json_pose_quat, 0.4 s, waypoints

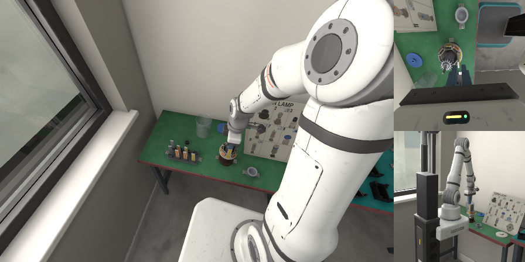R 399 147 949, 0 0 -100, -99 -10 0, 10. Base. Camera -6 171 1547, 58 18 -80, 30 -95 0
{"arm": {"position": [0.399, 0.147, 0.949], "rotation": [0.001, -0.743, 0.670, 0.002], "gripper": 0.010}, "base": [0.000, 0.000, 0.000]}

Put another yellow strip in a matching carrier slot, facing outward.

{"arm": {"position": [0.383, 0.300, 0.934], "rotation": [0.001, -0.736, 0.676, 0.002], "gripper": 0.016}}
